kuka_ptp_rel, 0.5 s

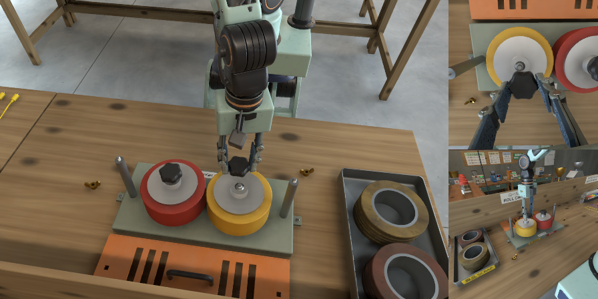R joints 41 35 55 105 -34 58 -167, 501 4 185, 0 0 -100, 26 -97 0, 47. Torso joints 388. Base. Camera 909 30 729, -63 -9 -77, -15 99 1

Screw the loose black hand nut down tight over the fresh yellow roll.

PTP_REL {A1 -1.42, A2 1.17, A3 -0.72, A4 -1.46, A5 -0.60, A6 0.27, A7 0.44}
GRIP(36.4)
